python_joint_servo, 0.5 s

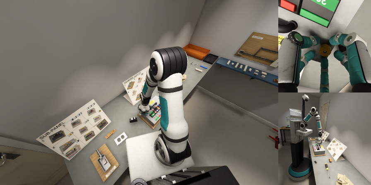R joints -3 28 135 0 17 -88, 419 22 116, 0 0 -100, -3 100 0, 43, tips 0 -30 146, 28 -9 147, 17 23 146, -18 24 146, -28 -9 146. Torso joints 830. Base. Camera 17 169 921, 62 -15 -77, -23 -97 0
arm.servo_j([-0.061, 0.483, 2.352, -0.004, 0.303, -1.538])
arm.gripper.move(0.043)
arm.move_thumb(0.000, -0.030, 0.146)
arm.move_index(0.028, -0.009, 0.147)
arm.move_middle(0.017, 0.023, 0.146)
arm.move_ring(-0.018, 0.024, 0.146)
arm.move_little(-0.028, -0.009, 0.146)
torso.move(0.830)
base.move(0.000, 0.000, 0.000)

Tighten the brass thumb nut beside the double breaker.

arm.servo_j([-0.061, 0.482, 2.351, -0.001, 0.306, -2.614])
arm.move_middle(0.017, 0.024, 0.146)
arm.move_little(-0.029, -0.010, 0.146)
